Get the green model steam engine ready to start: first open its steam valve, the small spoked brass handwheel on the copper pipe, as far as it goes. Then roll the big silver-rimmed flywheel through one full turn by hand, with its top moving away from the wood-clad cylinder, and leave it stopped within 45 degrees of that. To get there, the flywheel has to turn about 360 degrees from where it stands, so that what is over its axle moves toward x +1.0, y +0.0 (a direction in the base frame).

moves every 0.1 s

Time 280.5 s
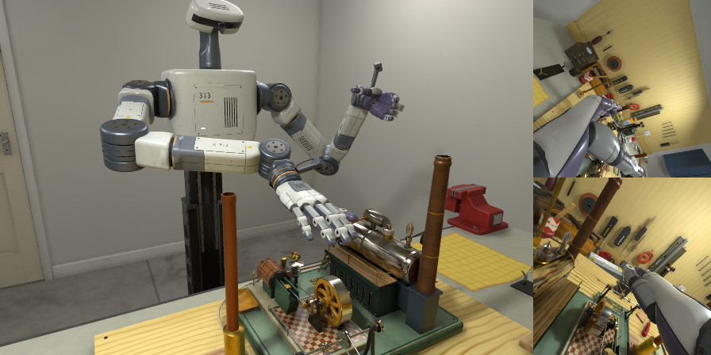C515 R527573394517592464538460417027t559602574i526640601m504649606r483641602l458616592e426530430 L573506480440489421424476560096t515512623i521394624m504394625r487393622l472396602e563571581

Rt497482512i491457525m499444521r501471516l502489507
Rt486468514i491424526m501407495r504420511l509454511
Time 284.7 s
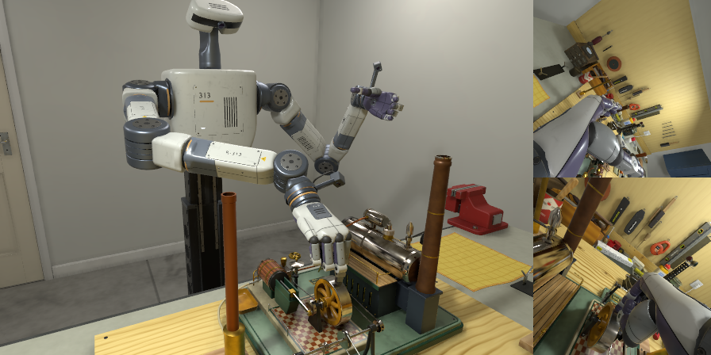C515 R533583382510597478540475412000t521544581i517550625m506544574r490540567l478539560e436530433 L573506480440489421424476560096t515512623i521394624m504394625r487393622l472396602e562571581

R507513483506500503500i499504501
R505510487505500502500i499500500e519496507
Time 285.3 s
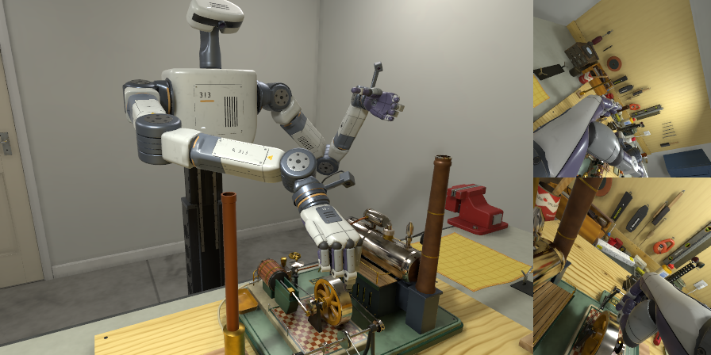C515 R535581379509597479541477412000t521544581i517551625m506544574r490540567l478539560e442528435 L574506480440489421424476560096t515512623i521394624m504394625r487393622l472396602e562571582

R480488540490500496500i500498500
R477503546489500495500i500497499e464510490
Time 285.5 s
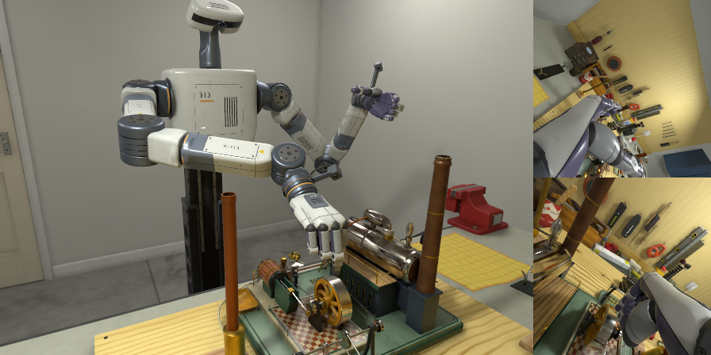C515 R530578387512595472540469413000t521544581i517550625m506544574r490540567l478539560e434528432 L573506480440489421424476560096t515512623i521394624m504394625r487393622l472396602e562571582

R480520539490500495500e474516496
R487528527492500496500i500499500
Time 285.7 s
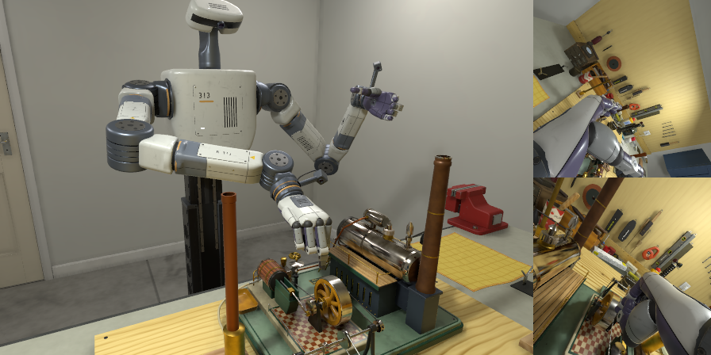C515 R527582394516592465538462416000t521544581i518546624m506544574r490540567l478539560e428531431 L573506480440489421424476560096t515512623i521394624m504394625r487393622l472396602e562571581

R496526509
R503515496
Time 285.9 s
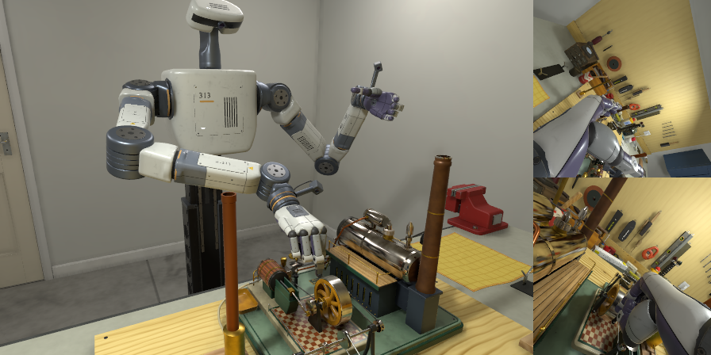C515 R526587395516591463538460417000t521544581i517547624m506544574r490540567l478539560e427535432 L573506480440489421424476560096t515512623i521394624m504394625r487393622l472396602e563571581

R506500488502500501500
R507492488504500502500i500502501
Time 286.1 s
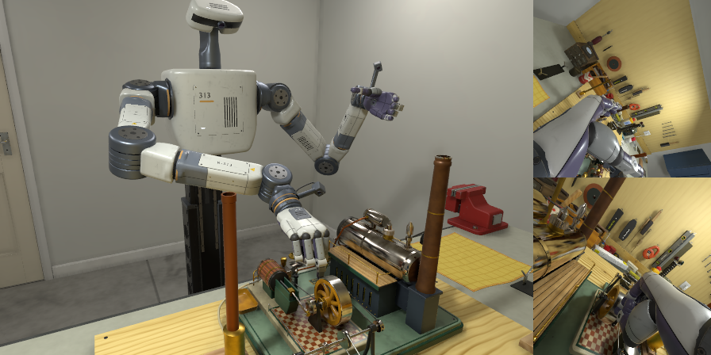C515 R527587394516592465538461416000t521544581i518542622m506544574r490540567l478539560e428535432 L573506480440489421424476560096t515512623i521394624m504394625r487393622l472396602e563571581

R509488483506500503500i499504502
R510490480507500503500i499506502
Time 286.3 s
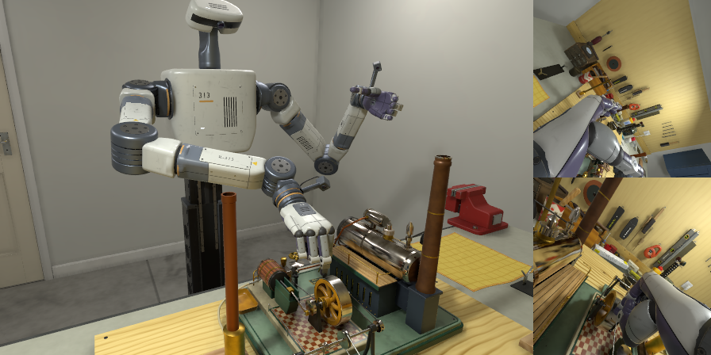C515 R529583391514594468539465415000t521544581i518541622m506544574r490540567l478539560e430532432 L573506481440489421424476560096t515512623i521394624m504394625r487393622l472396602e562571581

R511496478507500503500
R512501477507500503500i498509503
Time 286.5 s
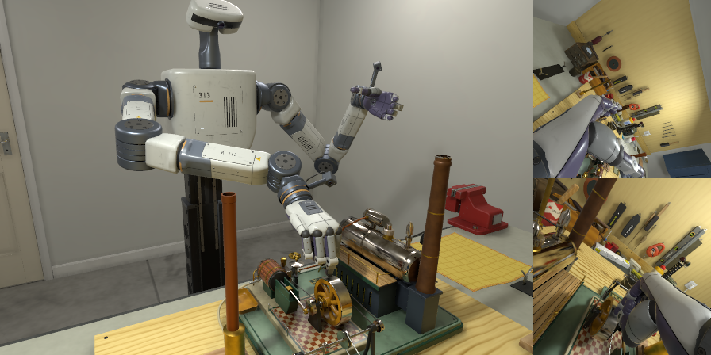C515 R531582387512595473539470413000t521544581i518542622m506544574r490540567l478539560e432530432 L573506481440489421424476560096t515512623i521394624m504394625r487393622l472396602e562571581

R511507478507500503500i498509504e521495506
R510512479507500503500i499507503e524496507
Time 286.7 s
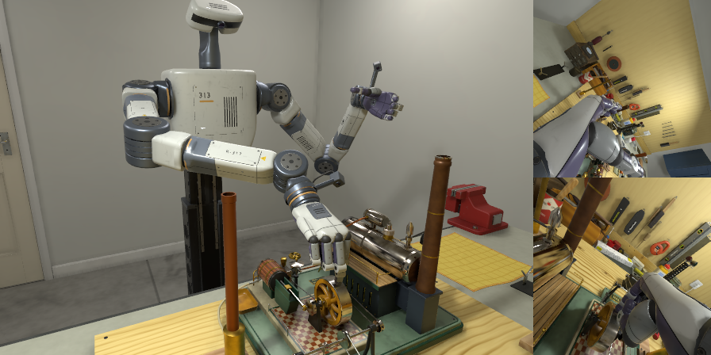C515 R533583383510597477540475412000t521544581i517551625m506544574r490540567l478539560e436529433 L573506480440489421424476560096t515512623i521394624m504394625r487393622l472396602e562571582

R508512483506500503500i499503501
R506510486505500503500
